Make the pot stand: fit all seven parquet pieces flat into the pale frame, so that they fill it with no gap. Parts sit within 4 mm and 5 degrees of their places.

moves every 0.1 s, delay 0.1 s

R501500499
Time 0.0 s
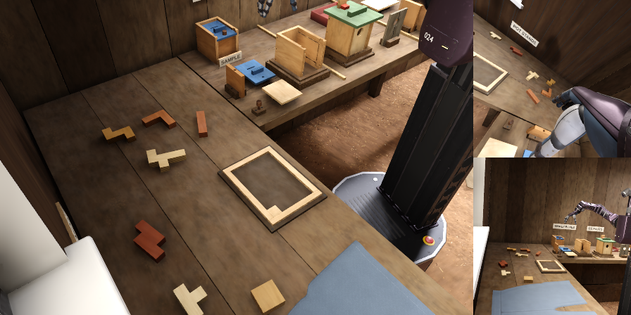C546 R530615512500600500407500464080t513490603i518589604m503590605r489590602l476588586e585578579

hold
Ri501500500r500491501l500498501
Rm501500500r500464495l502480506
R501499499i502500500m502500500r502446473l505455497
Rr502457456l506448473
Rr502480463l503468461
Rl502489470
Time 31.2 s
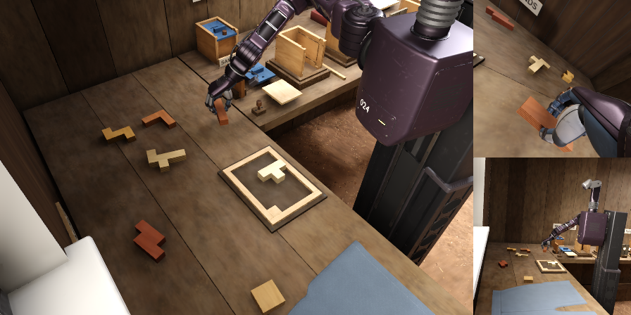C546 R485681480500600500403500475022t513522604i520557605m506557605r492535547l482535543e553602522

B485528519
B479539526
B474548532
B470554536
B467558538
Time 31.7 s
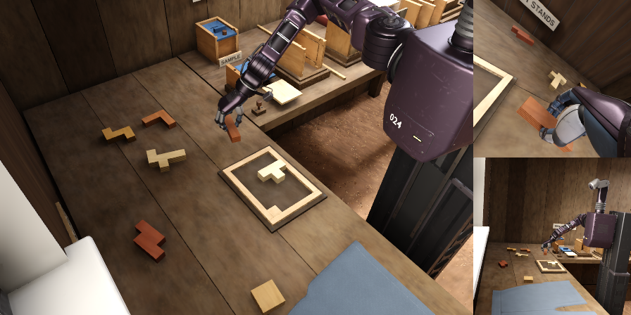C546 R495681457500600500406500467022t513522604i520557605m506557605r492535547l482535543e559602507

B466560540
B467557539
B470553536
B474546531
B480537525
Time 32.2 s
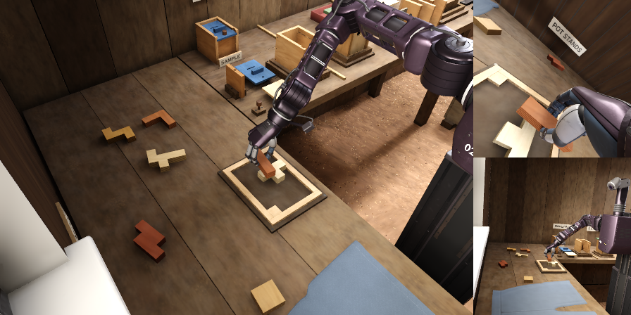C546 R517680422499600500411500455022t513522604i520557605m506557605r492535547l482535543e573602480

R499501500 B486526518
B493514510
hold
hold
hold
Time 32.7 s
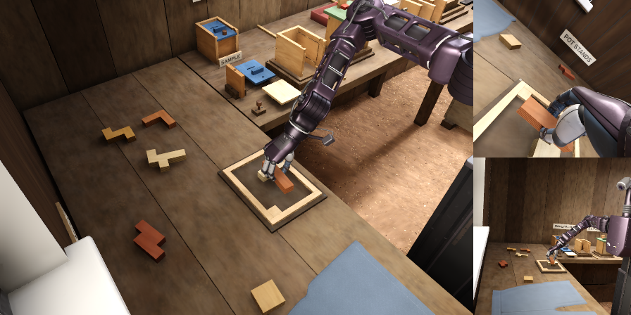C546 R525681412499600500413500451022t513522604i520557605m506557605r492535547l482535543e580602469

hold
hold
hold
hold
hold
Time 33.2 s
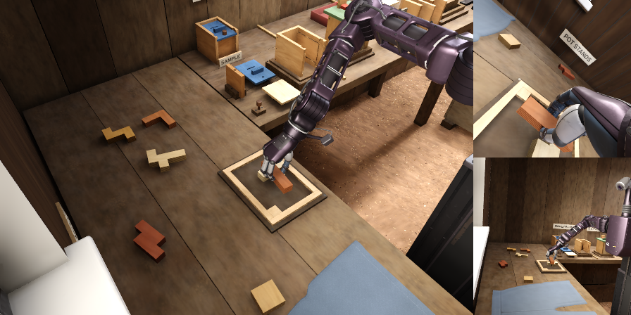C546 R525681412500600500413500451022t513522604i520557605m506557605r492535547l482535543e580602470

R508501501500499500500
R517502503500497500500
R533505507500494500500
R542507510500492500500
R536505508500494499500
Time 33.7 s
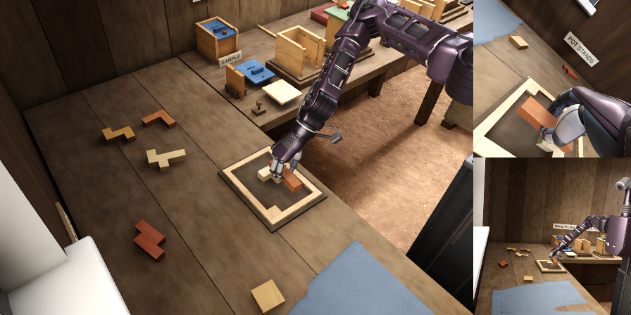C546 R533682414500600500416500446022t513522604i520557605m506557605r492535547l482535543e584602472

R519502504500497499500
R506501500
R501501499500499500500
hold
hold
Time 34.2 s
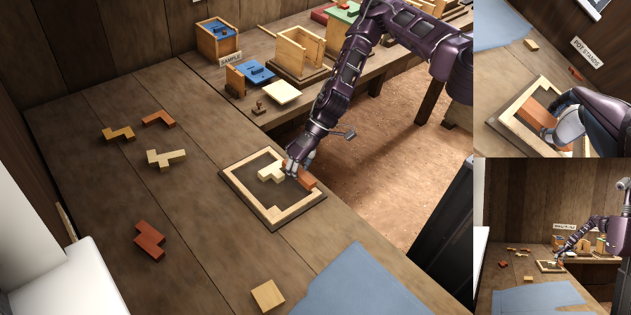C546 R540683416500600500418500442022t513522604i520557605m506557605r492535547l482535543e590600474

R501500499
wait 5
R499500499
hold
hold
hold
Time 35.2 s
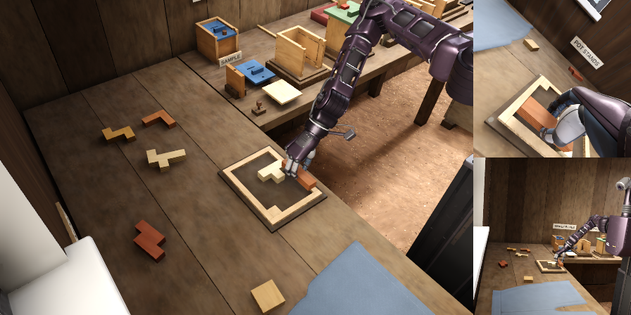C546 R540683416500600500418500442022t513522604i520557605m506557605r492535547l482535543e590601474

R501502498
R501504498
R500507498
R499509499
R496508499
R494506500
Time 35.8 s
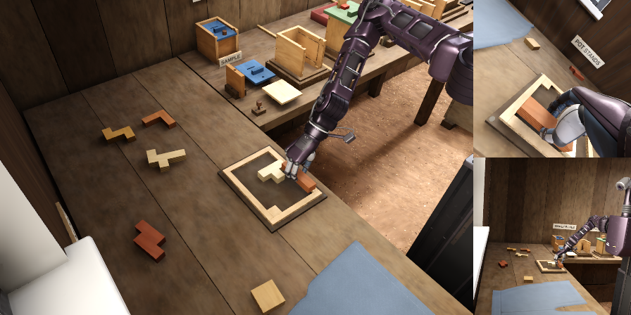C546 R540686416500600500418500442022t513522604i520557605m506557605r492535547l482535543e589602474

R496504500
R498504499
R500504499
R501506499
R502506499
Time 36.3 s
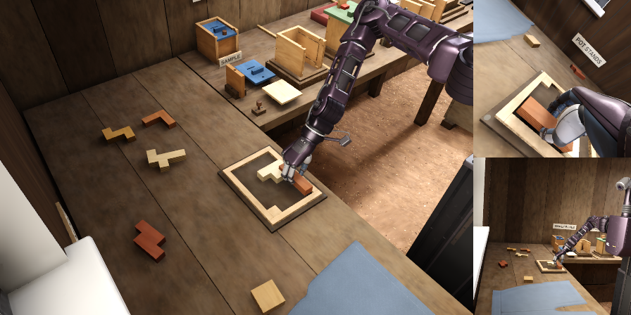C546 R539689416500600500419500442022t513522604i520557605m506557605r492535547l482535543e587603473

R503505498
R502503498
hold
hold
hold
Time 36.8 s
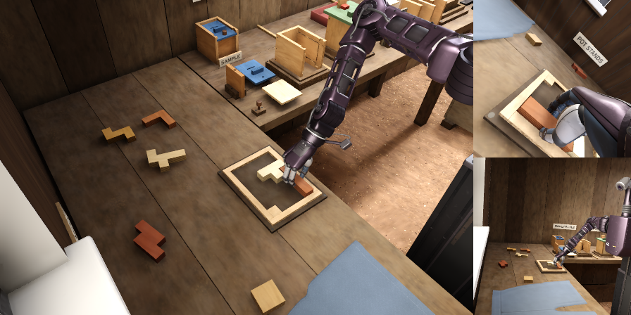C546 R539691416500600500419500442022t513522604i520557605m506557605r492535547l482535543e586605473

Rt500508498i500496499m499496499
Rt500501500i500499500m500499500
Rt500498500i500502500m500502500
Rt500496500i500504500m501504500
Rt500492500i500509500m500509500r500500501l500500501
Rr500499505l500498504
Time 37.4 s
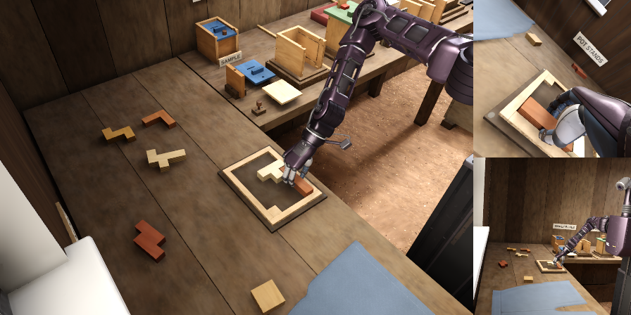C546 R539691416500600500419500442027t513519604i520559605m506559605r492535547l482535543e586605473

Rr500499504l500499503
Rl501499505
Rr500500502
Rl500499503
R500497499r500500502
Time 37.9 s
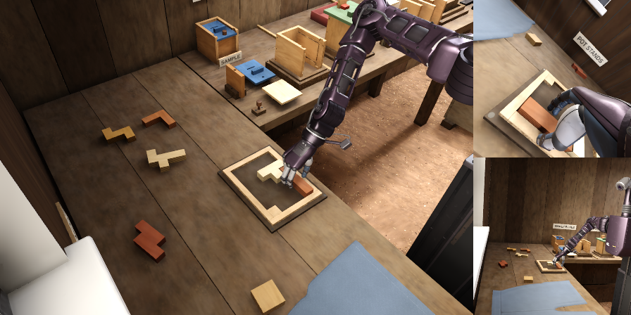C546 R539691416500600500418500442041t513512605i520566605m506566606r492534552l482533548e586605473

R501490499t500501500r500500502l500500501
R499484500501501500500
R496481500501504500500r500500502
R488480502500511500500l500500501
R477480504500521500500
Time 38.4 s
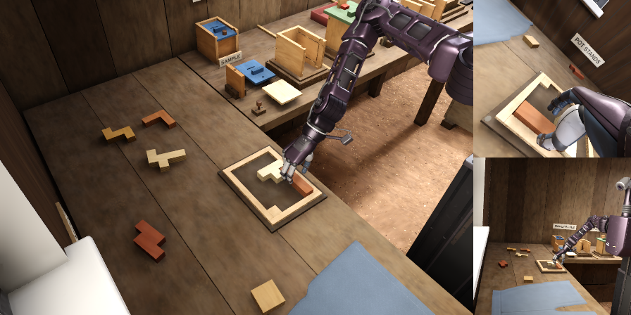C546 R539687416500600500418500443041t513512605i520566605m506566606r492534554l482533549e588602474

R467482507500531500500
R460487508500538500500
R457492509500541500500
R456495509501543501500
R455496509501543501500
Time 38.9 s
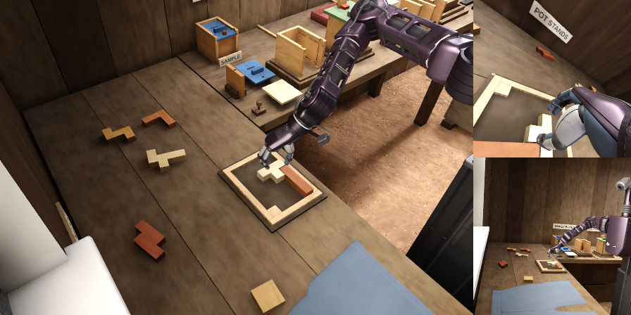C546 R523678420501600499400501492041t513513605i520566605m506566606r492534555l482533550e582604471

R455497509501543501500
R456499509501542500500
R456500509501542500500
R456502509501542500500
R457503509501541501500
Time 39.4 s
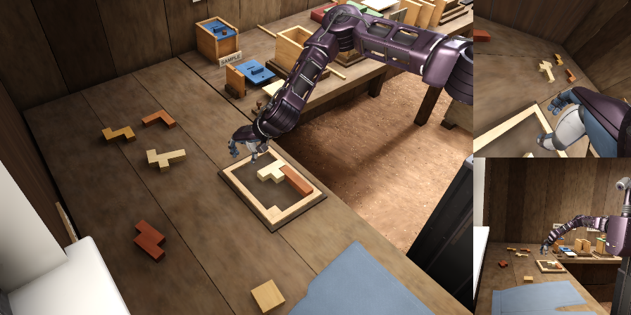C546 R501677425501600500420501561041t513513605i520566605m506566606r492534555l482533550e561603456

R463505507501536501500e467502452
R470505505501529501500
R479504504501520501500
R490505503500511501500
R497503501500504501500
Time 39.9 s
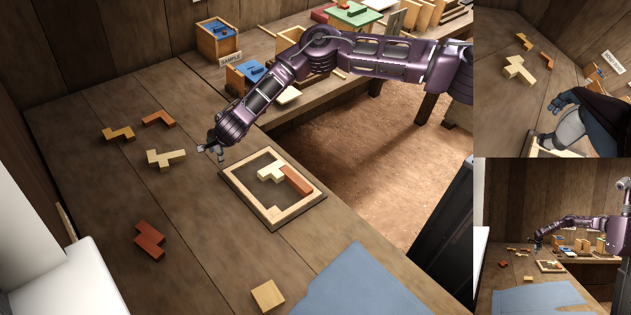C546 R484680429501600500465500594041t513513605i520566605m506566606r492534555l482533550e546605435

R500501500
hold
R501499500500500500500
hold
hold
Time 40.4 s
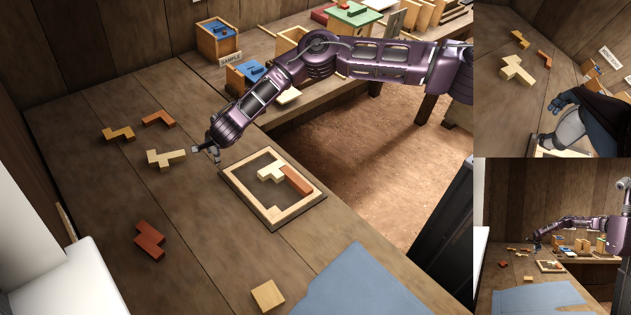C546 R483681429500600500469500595041t513513605i520566605m506566606r492534555l482533550e545606433

hold
hold
hold
R502499500
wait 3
B501499500
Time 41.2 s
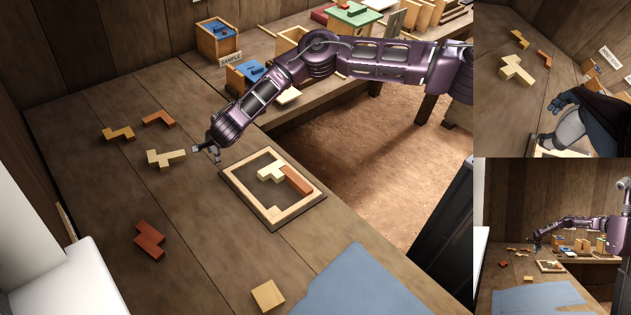C546 R483681429500600500469500595041t513513605i520566605m506566606r492534555l482533550e546606433

B505493500
B513481499
B523468499
B531458499
B534454499
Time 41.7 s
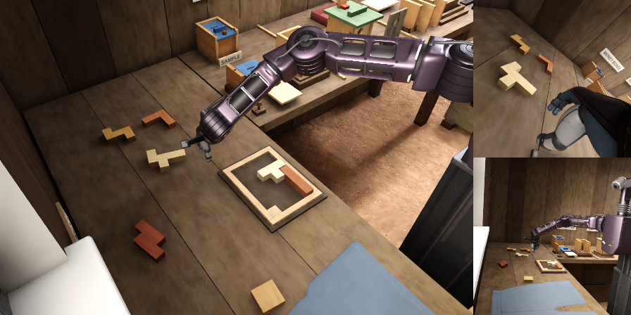C546 R474680433499600500469500595041t513513605i520566605m506566606r492534555l482533550e538606436

B534453498
B530458498
B524468499
B515481500
hold
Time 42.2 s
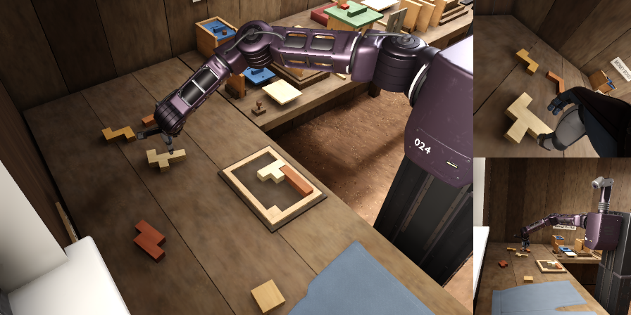C546 R449682442500600500470500595041t513513605i520566605m506566606r492534555l482533550e513606445

hold
hold
hold
hold
hold
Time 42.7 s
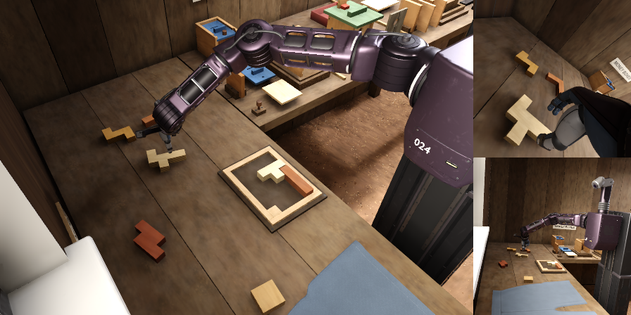C546 R448681442500600500469500595041t513513605i520566605m506566606r492534555l482533550e511606445

hold
hold
R502506501e500506500
R501512502e499510498
R501513502
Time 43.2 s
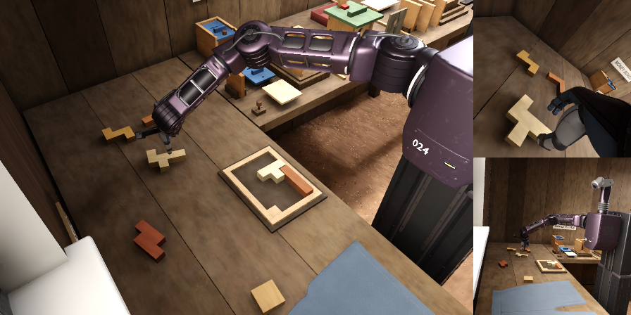C546 R448683442500600500469500595041t513513605i520566605m506566606r492534555l482533550e510606445

R501508501
hold
R502501500
hold
R501500500
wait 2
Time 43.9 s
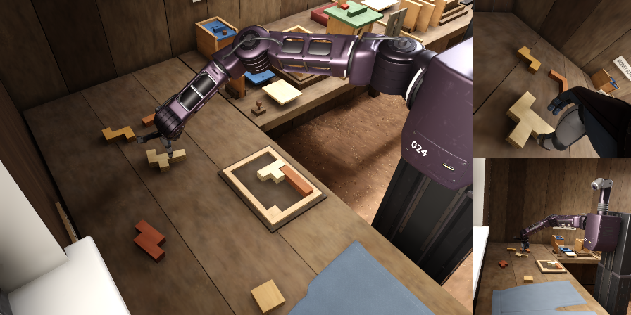C546 R448686443500600500470500595041t513513605i520566605m506566606r492534555l482533550e510609444

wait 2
R501508499
R501517499
R501521499
R501517499
R501509499
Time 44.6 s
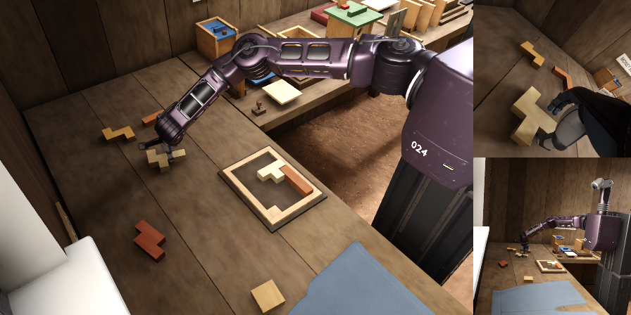C546 R448692443500600500470500595041t513513605i520566605m506566606r492534555l482533550e510612442

R501503500
R501499500
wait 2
Rt500505500i500495500m500495500
hold
Rt500505500i500495500m500494500
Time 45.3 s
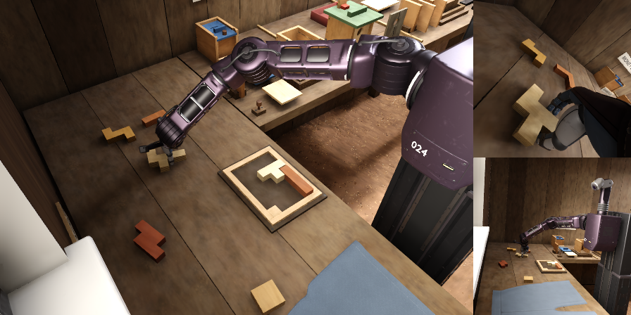C546 R448694443500600500469500595039t513513605i520565605m506566606r492534555l482533550e509614441

Rt500505500i500495500m500494500
Rt500504500i500495500m500494500
Rt500504500i500495500m500494500
Rt500505500i500495500m500497500
Rt500502500i500499500
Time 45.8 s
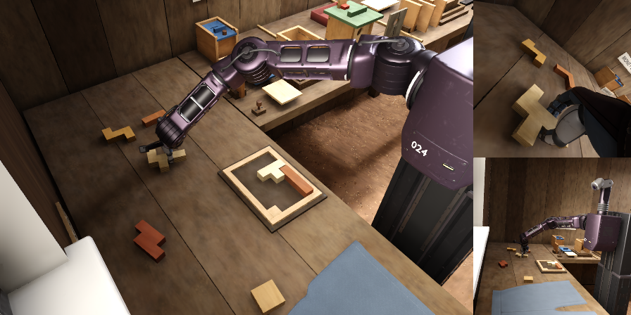C546 R448694443500600500469500595025t513519605i520558605m506557606r492534555l482533550e509614441

Rt500508498i500497499m499496498r500500499l500500499
Rt501513496i499495498m499494497r500500497l500500498
Rt501517495i499493498m499492497l501500498
Rt501516496i499493498l501500498
R501497500i499492498m500492497r500500498l501501498
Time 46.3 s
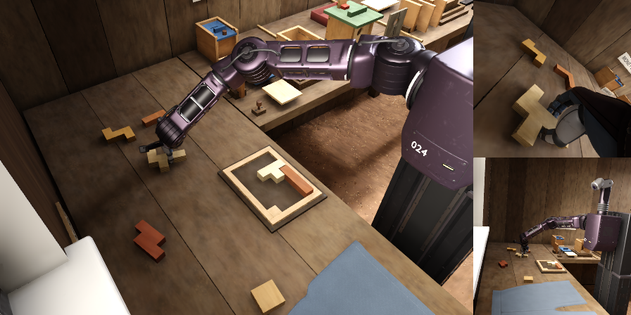C546 R448694443500600500469500595022t513521604i520556605m505556605r492534553l482533549e509614441

R501493499r500500498
R501488499r500500498l500500498
R501483500
R503481499500499500500r500500498l500500498
R505479498500496500500
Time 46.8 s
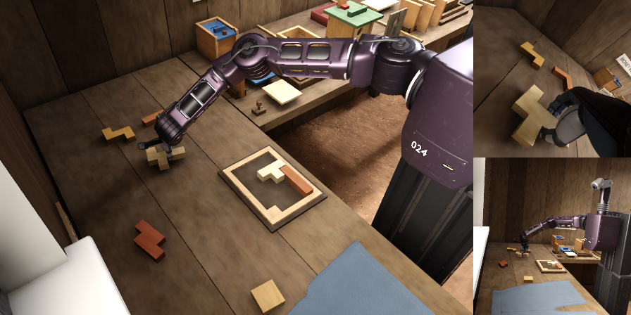C546 R448690442500600500469500595022t513521604i520556605m505556605r492534550l482534546e510612442

R510479496500489500500
R516479493500480500500r499501498l500501498
R523483489500471500500
R528489487500464500500
R530494485500461500500
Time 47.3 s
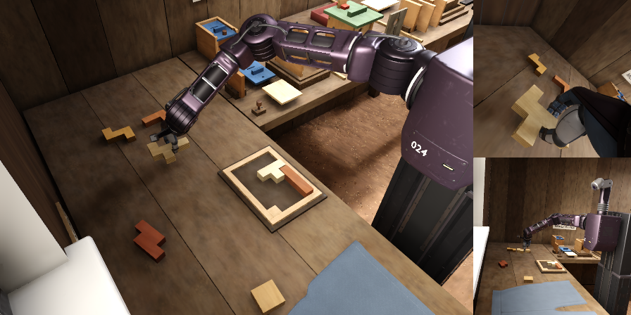C546 R453681440500600500447500585022t513521604i520556605m505556605r491535548l482535543e516605455

R530495485500460500500
R530496484500460500500r500501499
R531496485500460500500
R531497485499460500500
R530497485499459499500
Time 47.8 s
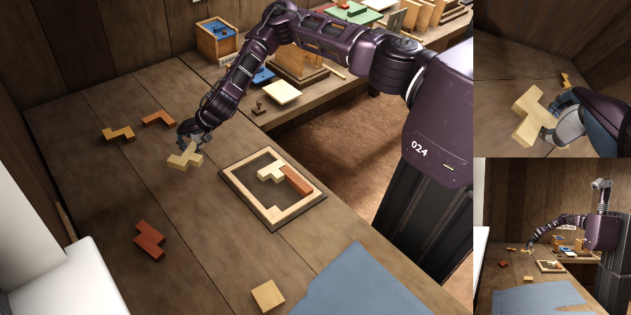C546 R468678433499600501405499532022t513521604i520556605m505556605r491536547l482535543e530605472

R530498485500459499500e529502519
R530499484500460500500
R530499484499460500500
R530500485500460499500
R529501485500460499500
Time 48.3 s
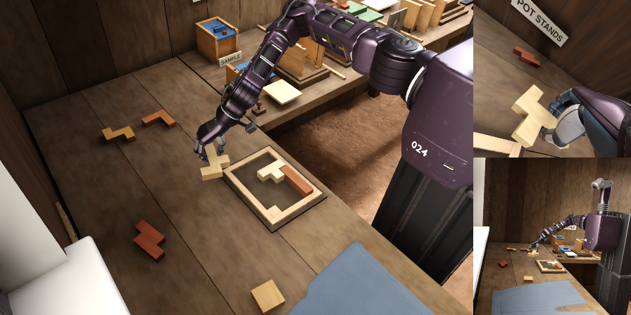C546 R482677425499600500407499464022t513521604i520556605m505556605r491536547l482535543e543605481

R529502485500460499500
R529502484499460499500e499493500
R529503484499460499500e497498498
R529504484500460500500e494502497
R530505484500460499500e491504495
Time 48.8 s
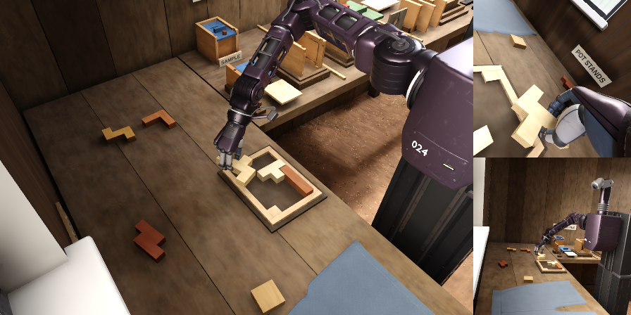C546 R497678418499600500451500413022t513521604i520556605m505556605r491536547l482535543e545601482

R530505483500459499500
R530504483500459499500
R530505484500459499500
R529505485500461499500
R525505487500466499500
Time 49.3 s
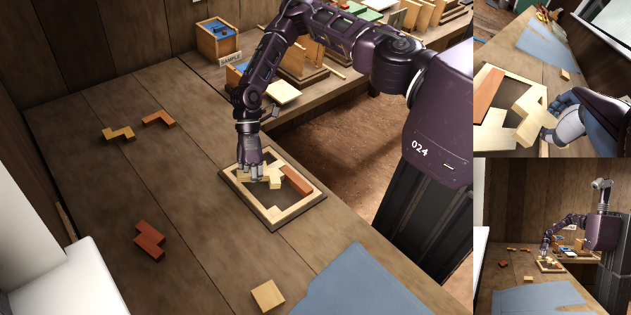C546 R510680412499600500511500401022t513521604i520556605m505556605r491536547l482535543e539603478

R521505489500472500500
R514505492500481500500
R508503495500489500500
R504502498
hold
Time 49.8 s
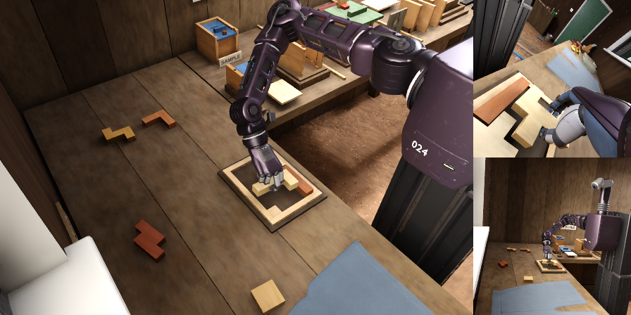C546 R520683406499600500557500418022t513521604i520556605m505556605r491536547l482535543e532605473

hold
hold
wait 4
R500500498501499500500
hold
hold
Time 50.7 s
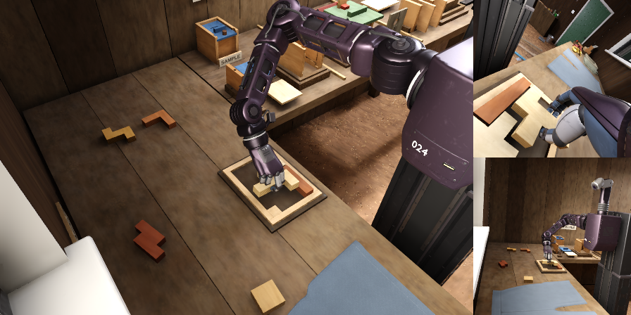C546 R520683406500600500558500418022t513521604i520556605m505556605r491536547l482535543e532605473

hold
hold
R501503499501500498500
R501506499502499496500
R500509499
R501509500501499499500
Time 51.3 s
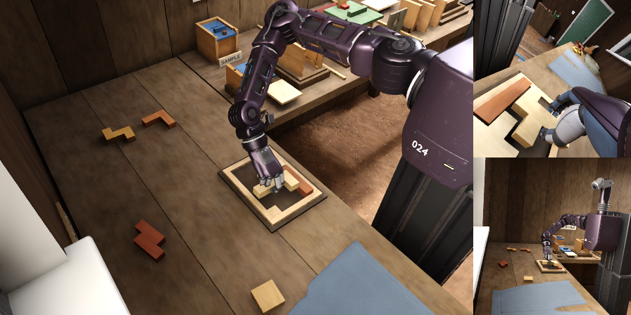C546 R520685406502600502558500419022t513521604i520556605m505556605r491536547l482535543e530606471

R504508502
R506505503
R505503502
R503503501
R501505500
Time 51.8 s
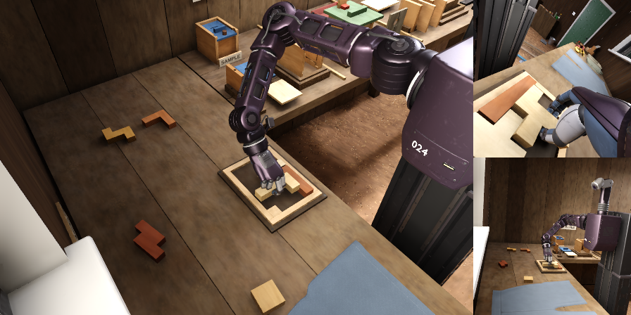C546 R522688407503600502559500419022t512521604i520556605m505556605r491536547l482535543e529606471

R501506499
R500506500
R498505500
R498503500
hold
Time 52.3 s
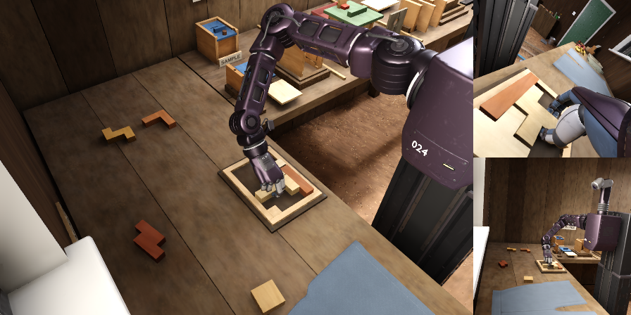C546 R521691407503600502559500419022t512521604i520556605m505556605r491536547l482535543e528607470

R501500499
hold
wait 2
Rt500508498i500496499m500496499
Rt499500500i500499500m500499500
Rt500498500i500502500m500502500
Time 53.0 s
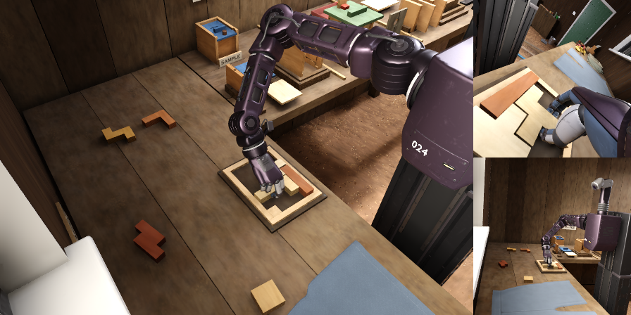C546 R521692407503600502559500419023t512520604i520556605m505556605r491536547l482535543e528607469

Rt500496500i500505500m500504500
Rt501491500i500511500m500512500r500500501l500500501
Rt501479500i500522500m500522500r500498505l501498502
Rt500482500m500520500r500499504l500499504
Rm500512499l500499503
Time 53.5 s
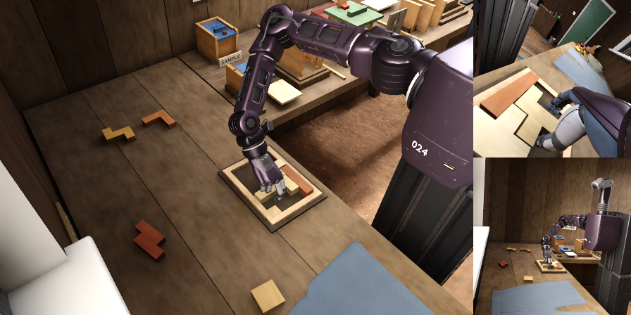C546 R521692407503600502559500419055t513505605i520573606m505573606r492534549l482534544e528607469

Rr500500502
Rt500499500l500500501
R501496499499500501500r500500502l500500501
R501490499498500503500l500500501
R499484499498501503500r500500502l500500501
R495481497499503502500l501500501
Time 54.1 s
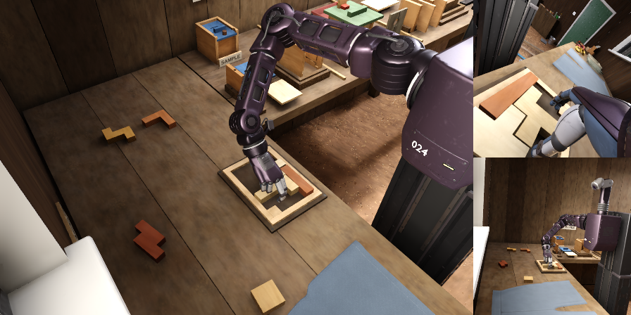C546 R521690407501600501559500419069t512498605i520580605m505580605r492534553l481533548e529607470

R484481491499508500500r500500502l501500501
R469485484500515500500l501500501
R456489478500522500500l500500501
R446492474500527500500l500500501
R441494471500529500500e477502477
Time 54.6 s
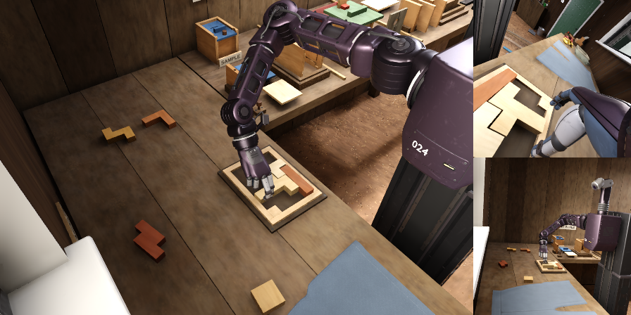C546 R510682402500600500543500410069t512498605i520580605m505580605r492534555l482533549e529606470

R441496470500529500500e476500474
R441498470500529501500
R441500471500530501500
R441502471500530501500
R441503471500530501500
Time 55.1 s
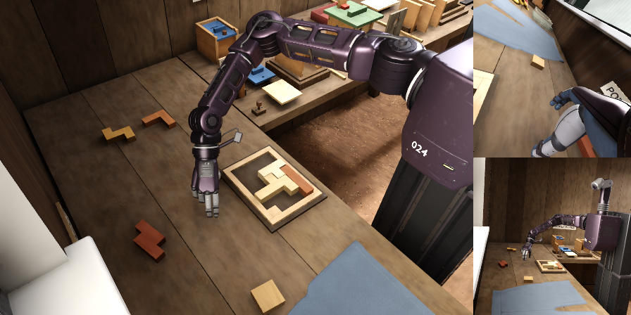C546 R481681388501600500495500400069t512498605i520580605m505580605r492534555l482533550e517606457

R441505471501529501500e477500453
R443507472501529501500
R450507475500525501500
R459509480500521502500
R472508487500515502500
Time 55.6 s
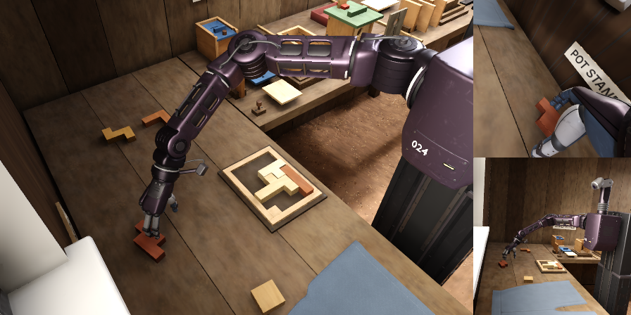C546 R453683375501600500449500414069t512498605i520580605m505580605r492534555l482533550e507608435

R485507493501508501500
R494505498501503501500
R499503499500501501500
hold
hold
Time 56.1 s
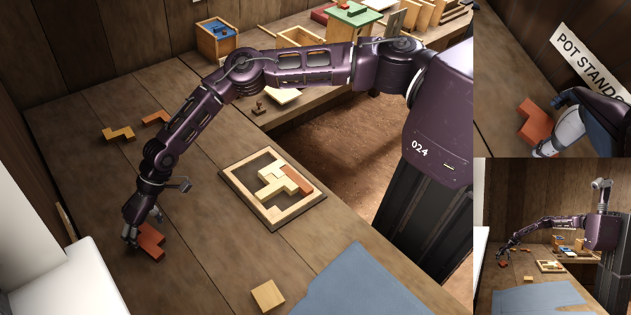C546 R444686371500600500437500422069t512498605i520580605m505580605r492534555l482533550e505612425

hold
hold
R502499500
hold
hold
R502499500
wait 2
R502498500
R502503500t500501500i500498500m500498500
R502511500t501507501i500496501m500496501r500500499l500500499
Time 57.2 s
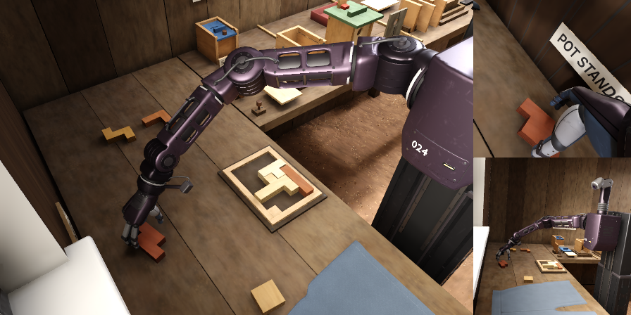C546 R444686371500600500437500422069t512498605i520580605m505580605r492534555l482533550e505612426

R501517500t500501500i500499500m500498500r500499500l500499500
R501516500501500500500t500507500i500496500m500496500r500500499l500500499
R502511500t500499500i500501500m500500499r500500501l501500501
R502505500t500498499i500502500m500502500
hold
